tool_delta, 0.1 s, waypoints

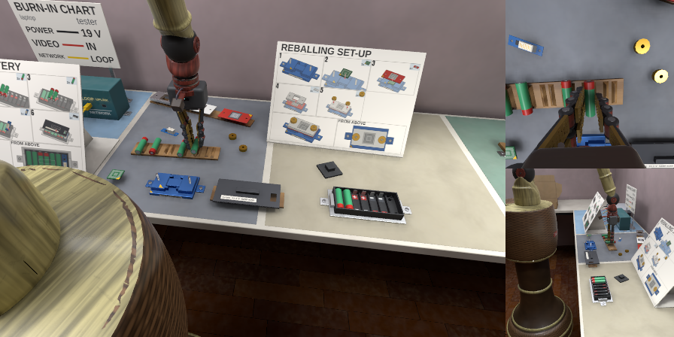R -158 517 664, 0 100 0, 100 0 -8, 17. Base. Camera 569, 1 69 73, 100 -2 0

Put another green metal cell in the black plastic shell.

R480557443501500500483 B500500500
